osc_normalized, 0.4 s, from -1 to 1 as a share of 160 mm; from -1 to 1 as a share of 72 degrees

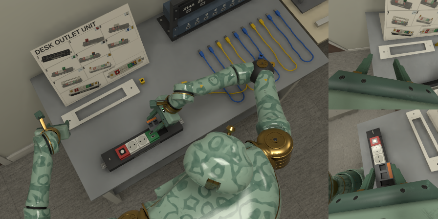R 407 5 132, 3 60 -80, 100 -4 1, 44. L 577 325 162, 55 -19 -82, -34 -94 -1, 59. Base. Camera 34 164 1430, 29 -16 -94, -50 -86 -1

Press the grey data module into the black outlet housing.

[-0.080, -0.137, -0.098, -0.003, -0.002, 0.018, 0.46, 0.000, 0.000, 0.000, 0.000, 0.000, 0.000, -0.07, 0.000, 0.000, 0.000]
